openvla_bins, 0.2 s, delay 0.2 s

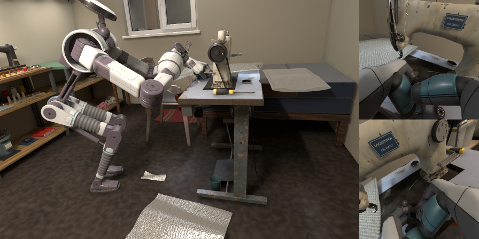R 169 -298 1569, 51 37 78, 53 57 -62, 0, tips 30 54 100, 26 59 153, 8 55 93. L 178 -275 1582, 30 91 -29, -93 21 -30, 8, tips 25 -37 133, 27 -76 135, 9 -56 78. Base. Camera 1132, -8 -92 -39

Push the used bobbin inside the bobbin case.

128 128 128 128 128 128 0 128 128 128 128 128 128 128 128 128 128 128 128 128 128 128 0 128 128 128 128 128 128 128 128 128 128 128 128
